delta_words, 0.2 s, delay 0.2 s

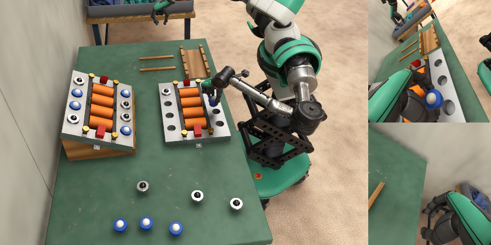R -131 920 1748, 0 100 0, -99 0 16, 27, tips 14 25 124, 24 68 126, 6 67 126, -10 40 65, -21 39 59. L 128 967 1145, -1 100 -1, 37 0 -93, 39, tips 15 -19 124, 24 -72 125, 7 -73 125, -10 -42 56, -22 -42 51. Base. Camera 1061, 0 70 72, 100 0 0

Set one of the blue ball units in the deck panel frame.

R right 0 tipaway 0 close 1t500500500i500500500m500500500r500500500l500500499 L left 5 down 6 away 119 tipaway 0 close 15t502478495i498511498m500510497r500500500l500500500 B500500500
